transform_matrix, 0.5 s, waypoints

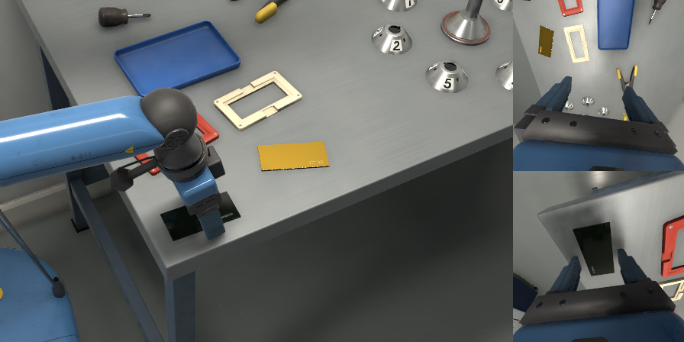R 461 -184 15, 22 2 -97, -12 99 0, 68. L 654 108 271, 0 0 -100, 0 100 0, 94. Camera 258 -847 962, 25 58 -78, 94 -33 6
right matrix: -0.968 -0.118 0.223 0.461 -0.116 0.993 0.022 -0.184 -0.224 -0.004 -0.974 0.015; gripper: 0.068
left matrix: -1.000 0.002 0.000 0.654 0.002 1.000 0.000 0.108 0.000 0.000 -1.000 0.271; gripper: 0.094

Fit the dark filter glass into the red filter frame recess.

right matrix: -0.967 -0.117 0.224 0.461 -0.116 0.993 0.022 -0.184 -0.225 -0.005 -0.974 0.015; gripper: 0.046
left matrix: -1.000 0.002 0.000 0.654 0.002 1.000 0.001 0.108 0.000 0.001 -1.000 0.271
